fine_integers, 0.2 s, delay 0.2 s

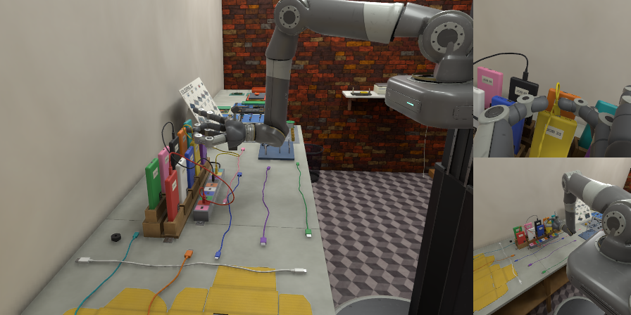R 720 -240 991, 99 11 5, 10 -98 18, 16, tips 0 -19 158, 30 125 157, 0 20 160, -30 87 181. Base. Camera 586 949 1338, -1 -94 -34, -100 1 -1
71976,-23970,99110,21133,3066,22325,1563,0,-1886,15814,3034,12523,15654,0,2006,15952,-3034,8657,18072,0,0,0

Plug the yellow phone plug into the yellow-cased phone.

71912,-25820,99219,20943,2943,22143,1549,0,-1983,15711,3034,12512,15668,0,1894,16001,-3034,14037,13899,2,0,-10
